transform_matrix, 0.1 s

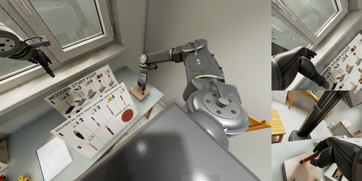R 417 -344 139, 0 0 -100, -67 74 0, 20, tips 13 23 105, 20 56 105, 5 55 105, -8 33 55, -18 32 50. L 563 74 442, 0 0 -100, -100 0 0, 81, tips 13 10 103, 18 -89 104, 3 -90 105, -11 -90 102, -24 -88 86. Base. Head -36 55. Camera 112 -44 705, 46 -33 -82, -59 -81 0
right matrix: -0.744 -0.668 -0.002 0.417 -0.668 0.744 0.002 -0.344 0.000 0.003 -1.000 0.139; gripper: 0.020; thumb: 0.013 0.023 0.105; index: 0.020 0.056 0.105; middle: 0.005 0.055 0.105; ring: -0.008 0.033 0.055; little: -0.018 0.032 0.050
left matrix: 0.000 -1.000 -0.001 0.563 -1.000 0.000 0.002 0.074 -0.002 0.001 -1.000 0.442; gripper: 0.081; thumb: 0.013 0.010 0.103; index: 0.018 -0.089 0.104; middle: 0.003 -0.090 0.105; ring: -0.011 -0.090 0.102; little: -0.024 -0.088 0.086
base: 0.000 0.000 0.000
head: -0.630 0.965

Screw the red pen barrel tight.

right matrix: -0.745 -0.667 -0.003 0.418 -0.667 0.745 -0.001 -0.345 0.003 0.001 -1.000 0.139; gripper: 0.011; thumb: 0.013 0.029 0.104; index: 0.020 0.051 0.105; middle: 0.005 0.052 0.105; little: -0.017 0.032 0.050
left matrix: 0.000 -1.000 -0.003 0.564 -1.000 0.000 0.001 0.075 -0.001 0.003 -1.000 0.442
